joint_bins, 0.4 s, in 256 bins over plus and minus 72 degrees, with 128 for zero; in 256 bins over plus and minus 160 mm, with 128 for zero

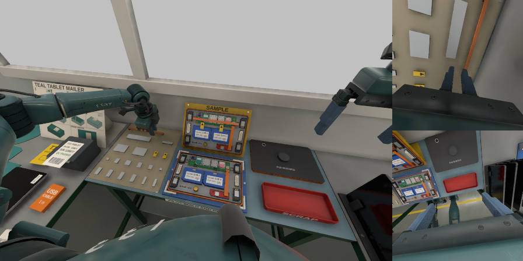R joints 119 59 -94 112 -68 103 -125, 386 -255 1059, 0 0 -100, 0 -100 0, 110. L joints 83 52 -97 88 -102 70 -51, 539 309 809, 19 3 -98, 98 0 19, 18. Torso joints 333. Base. Head 12 43. Camera 110 17 1266, 71 15 -69, 21 -98 0

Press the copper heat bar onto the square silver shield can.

128 128 128 128 128 128 128 255 124 125 130 110 133 122 113 42 128 128 128 128 128 128
